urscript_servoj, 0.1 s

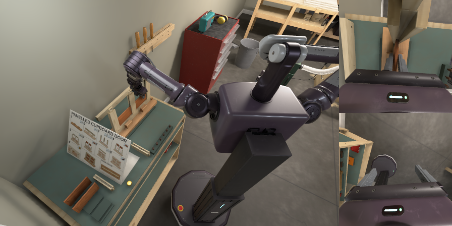R joints -32 132 34 117 -67 27 147, 429 -277 330, 0 0 -100, 0 -100 0, 110. L joints -53 124 -1 81 -12 27 -87, 506 513 147, 27 -15 -95, -51 -86 0, 13. Torso joints 858. Base. Camera -410 361 1050, 64 -4 -76, 0 -100 5
servoj([-0.5644, 2.3094, 0.5855, 2.0486, -1.1637, 0.4762, 2.5638]) # right
rq_move(0) # right
servoj([-0.9332, 2.1697, -0.0095, 1.4208, -0.2166, 0.4748, -1.5218]) # left
rq_move(224) # left
set_torso([0.858])
set_base([0.000, 0.000, 0.0000])

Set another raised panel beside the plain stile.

servoj([-0.5663, 2.3126, 0.5870, 2.0456, -1.1633, 0.4782, 2.5640]) # right
servoj([-0.9492, 2.1696, -0.0014, 1.4152, -0.2113, 0.4757, -1.5192]) # left
rq_move(189) # left
set_base([0.000, 0.000, -0.0003])
